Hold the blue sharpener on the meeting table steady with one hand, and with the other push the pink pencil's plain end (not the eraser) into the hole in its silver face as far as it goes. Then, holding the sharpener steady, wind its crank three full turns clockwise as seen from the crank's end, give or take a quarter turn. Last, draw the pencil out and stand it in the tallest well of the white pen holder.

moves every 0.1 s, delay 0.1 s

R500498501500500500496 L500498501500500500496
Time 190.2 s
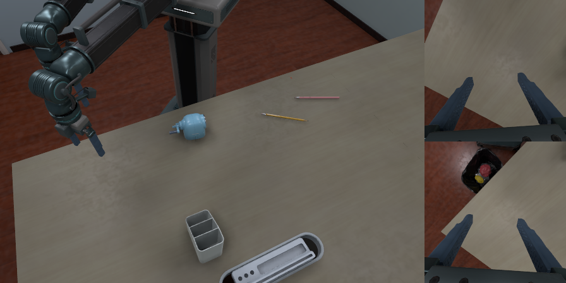C554 R384674415500600500591500458080e389611440 L410674366500600499591499458080e420611390

R504498502498499500500 L509498505500498500500
R511498503496499501491 L524498512501494501492
R517498504495498502500 L537498519501490501500
R520497504493497502487 L543498523500488501490
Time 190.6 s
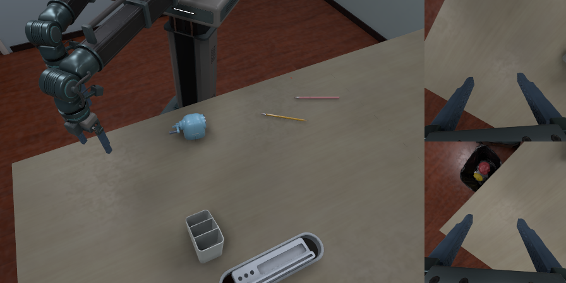C554 R389674416499600496591499460073e394611444 L419674370500600500594501466072e429611394

R520497504492497501500 L545498526499488500500
R521496504493497501496 L546498527499487499496
R521496504493497502500 L545498528499487498500
R521496504492498502496 L545498528498487498496
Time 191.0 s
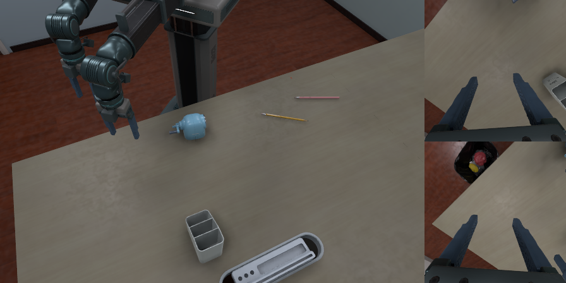C554 R398673417497599485593498464063e402611453 L439674381500600499599500485064e446611407

R521495505492498501500 L546498528498487499500
R521495505492497501495 L546498529498487499496
R522494504493497501500 L545498529498487498500
R521494504493497501496 L545498528498487498496
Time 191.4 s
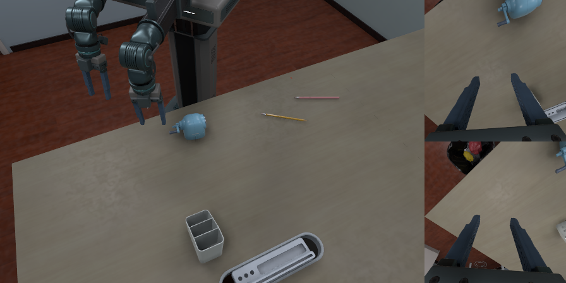C554 R407672419496596473595496468054e411611461 L459674394502600496600498505056e462611422

R521494505492497502500 L546499528498487499500
R521493506492497502496 L546499528499487499496
R522493505493497501500 L546498528499487499500
R521492505493497501495 L546498528499487499496
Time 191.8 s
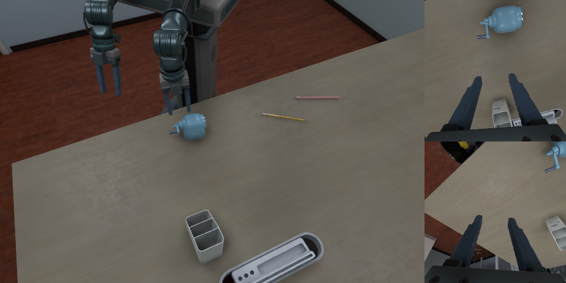C554 R417670420494593462596495473046e419611469 L479674406504600494597497525048e478611435

R521492505493497501500 L546498527499487499500
R521492505493497501496 L546498527500487499496
R521491505493497501500 L547499527500487499500
R521491506493497501496 L546499526500487499496
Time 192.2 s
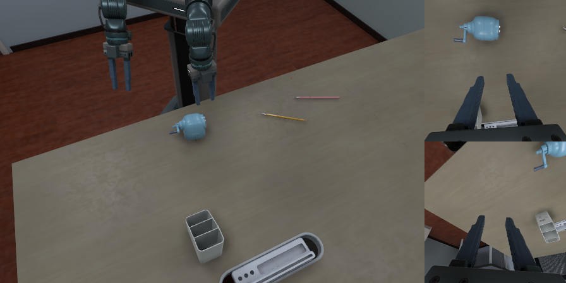C554 R426667422495588453597494478037e426611477 L500674417506600495590497543040e494611446

R521491506493497501500 L547498527500487499500
R521490505493497501496 L546499527500487499496
R521490505493497501500 L545498526500487498500
R521490505493497501497 L546498526500487498500
